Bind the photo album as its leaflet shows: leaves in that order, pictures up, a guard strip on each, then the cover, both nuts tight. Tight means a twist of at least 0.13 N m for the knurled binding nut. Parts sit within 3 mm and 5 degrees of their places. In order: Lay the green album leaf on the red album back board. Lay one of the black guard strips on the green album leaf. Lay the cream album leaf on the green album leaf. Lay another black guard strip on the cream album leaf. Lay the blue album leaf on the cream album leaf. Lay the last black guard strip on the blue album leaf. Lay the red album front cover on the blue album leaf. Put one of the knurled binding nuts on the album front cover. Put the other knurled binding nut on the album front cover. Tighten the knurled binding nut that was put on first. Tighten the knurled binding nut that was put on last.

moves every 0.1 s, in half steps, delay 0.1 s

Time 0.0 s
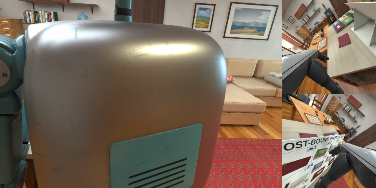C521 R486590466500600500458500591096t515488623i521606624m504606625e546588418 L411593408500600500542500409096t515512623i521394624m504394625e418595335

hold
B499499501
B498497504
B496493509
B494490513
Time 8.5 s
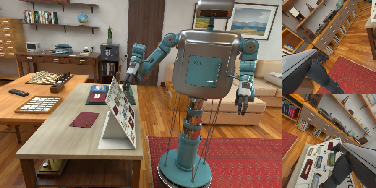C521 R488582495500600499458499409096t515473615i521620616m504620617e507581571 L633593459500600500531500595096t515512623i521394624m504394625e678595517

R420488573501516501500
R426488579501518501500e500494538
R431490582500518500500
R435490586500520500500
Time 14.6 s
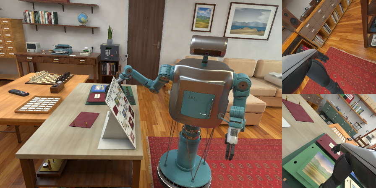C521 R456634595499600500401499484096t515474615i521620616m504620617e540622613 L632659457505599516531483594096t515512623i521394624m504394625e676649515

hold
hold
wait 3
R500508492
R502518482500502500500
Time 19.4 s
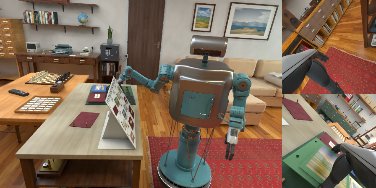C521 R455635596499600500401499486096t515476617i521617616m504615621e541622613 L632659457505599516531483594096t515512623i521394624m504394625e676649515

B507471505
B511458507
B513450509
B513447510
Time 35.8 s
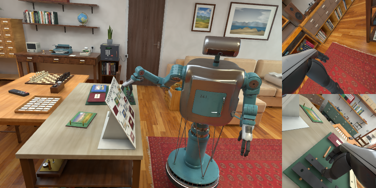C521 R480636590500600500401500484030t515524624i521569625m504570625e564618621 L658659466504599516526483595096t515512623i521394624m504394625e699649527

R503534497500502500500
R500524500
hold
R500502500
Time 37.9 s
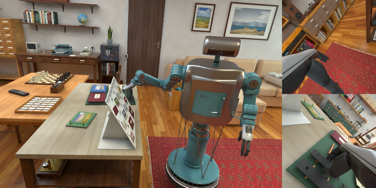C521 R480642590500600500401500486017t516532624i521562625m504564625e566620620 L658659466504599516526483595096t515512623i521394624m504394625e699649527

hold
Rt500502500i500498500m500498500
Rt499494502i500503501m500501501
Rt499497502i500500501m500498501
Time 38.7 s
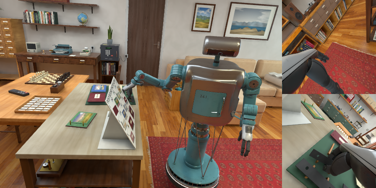C521 R480642590500600500401500486007t515536624i521558625m504558625e566620620 L658659466504599516526483595096t515512623i521394624m504394625e699649527

Ri500496500m500495500
Rt500504500i500495500m500495500
Rt500503499i500499499m500500499
R500496500t501507497i500497498m500499498
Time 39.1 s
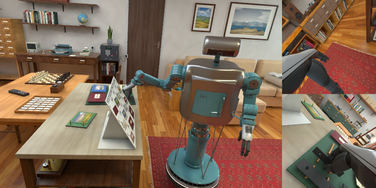C521 R480642590500600500401500486000t515539625i521554626m504553626e566620620 L658659466504599516526483595096t515512623i521394624m504394625e699649527

R500490500t501511495i500495497m500498498
R499482499t501510496
R500476500
R500468500
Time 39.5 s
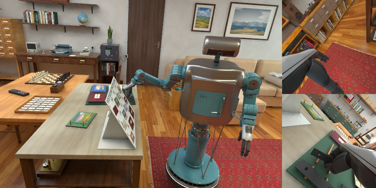C521 R480640590500600500401500486000t515545622i522552624m504552624e565619621 L658659466504599516526483595096t515512623i521394624m504394625e699649527

R500464500
R500470500
R500480500
R500490500
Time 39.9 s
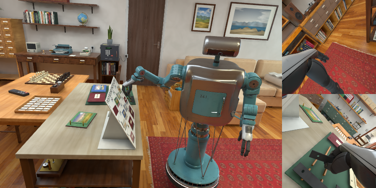C521 R480634590500600500401500486000t515545622i522552624m504552624e563616622 L658659466504599516526483595096t515512623i521394624m504394625e699649527

hold
hold
R500502500500502500500
R501504499500506500500
R504508499500510500500
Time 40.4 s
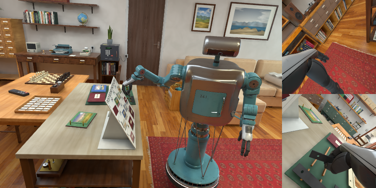C521 R480632590500600500401500486000t515545622i522552624m504552624e562616623 L658659466504599516526483595096t515512623i521394624m504394625e699649527

R506510497500512500500
R506512497500512500500
R506514497500514500500
R506514497500514500500
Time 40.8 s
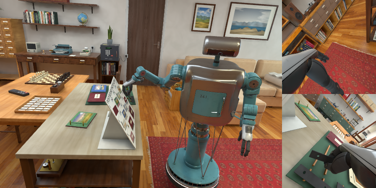C521 R481634590500600500400500494000t515545622i522552624m504552624e563617622 L658659466504599516526483595096t515512623i521394624m504394625e699649527

R506514497500514500500
R507512496500514500500
R506512497500514500500
R504512499500510500500
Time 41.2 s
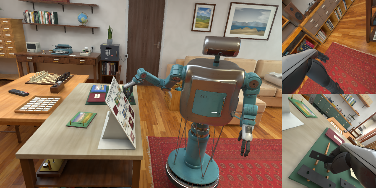C521 R482637589500600500400500505000t515545622i522552624m504552624e565620620 L658659466504599516526483595096t515512623i521394624m504394625e699649527

R504510499500508500500
R503510500
R501512499500504500500
R500512500
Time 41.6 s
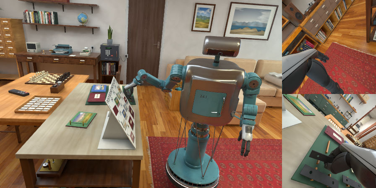C521 R483640589500600500401500511000t515545622i522552624m504552624e566622619 L658659466504599516526483595096t515512623i521394624m504394625e699649527

R500512500
R500512500
R500512500
hold
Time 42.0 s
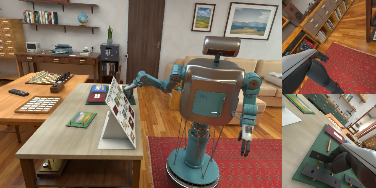C521 R483642589500600500401500512000t515545622i522552624m504552624e567623618 L658659466504599516526483595096t515512623i521394624m504394625e699649527

hold
R500500500
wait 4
R499502499
R497502500
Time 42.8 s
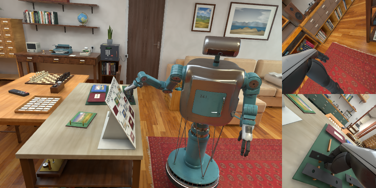C521 R483643589500600500401500512000t515545622i522552624m504552624e567623618 L658659466504599516526483595096t515512623i521394624m504394625e699649527

R496502498i499496499
R496502498
R497502500
hold
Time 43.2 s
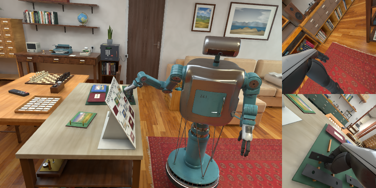C521 R483643589500600500401500512000t515544623i521551624m504552624e567623618 L658659466504599516526483595096t515512623i521394624m504394625e699649527

hold
Rt501500500i500501500m500501500
Rt500496501i500503501m500502501
Rt500491501i500508501m500507501
hold
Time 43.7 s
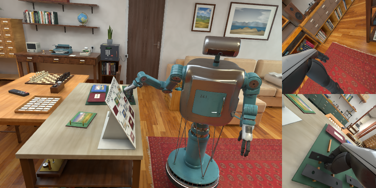C521 R483643589500600500401500512000t515543623i521552624m504553624e566623618 L658659466504599516526483595096t515512623i521394624m504394625e699649527

Rt501494501
hold
Rt500496501
Ri500503501
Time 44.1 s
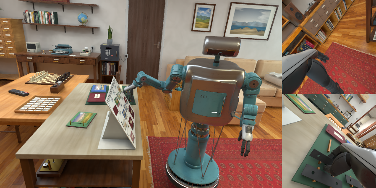C521 R483643589500600500401500512005t515538623i521557625m504558625e566623618 L658659466504599516526483595096t515512623i521394624m504394625e699649527

Rt500495502m500502501
Ri501504501
hold
Rt501495501
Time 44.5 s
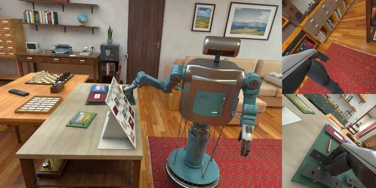C521 R482643589499600500401499512007t515537624i521559625m504559625e566623618 L658659466504599516526483595096t515512623i521394624m504394625e699649527

hold
R500504500t501494501i500501501
hold
hold
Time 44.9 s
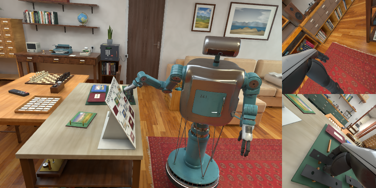C521 R482643589499600500401499512009t515535624i522560625m504559625e566623618 L658659466504599516526483595096t515512623i521394624m504394625e699649527

R497502500501492499500i499501500
R497502500501486499500t500497501m500499500
R494500500500484500500
R494500500500486500500t499499500i501500500
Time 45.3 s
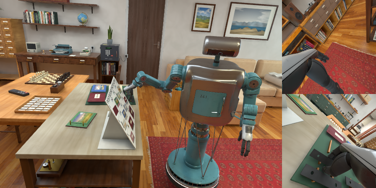C521 R482643589500600500400500507013t516532625i521560626m504560626e566622619 L658659466504599516526483595096t515512623i521394624m504394625e699649527

R497502500500490500500t499500500i500499500
Rt499502500
hold
R499502501t498503500
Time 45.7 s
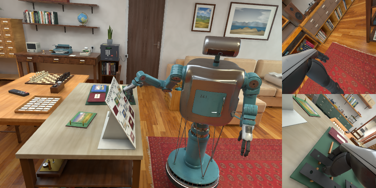C521 R481643588500600500400500500013t516531625i521560626m504559626e566621619 L658659466504599516526483595096t515512623i521394624m504394625e699649527

Rt498503499
R499502501t498504499
hold
Rt499503499
